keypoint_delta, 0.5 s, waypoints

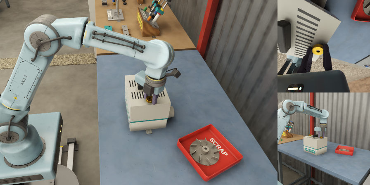R 70 551 555, 0 100 0, 72 0 -69, 28. Base. Camera 715, 2 68 73, 100 -3 0

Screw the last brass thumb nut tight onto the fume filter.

R487500494545500527455501478 B500500500
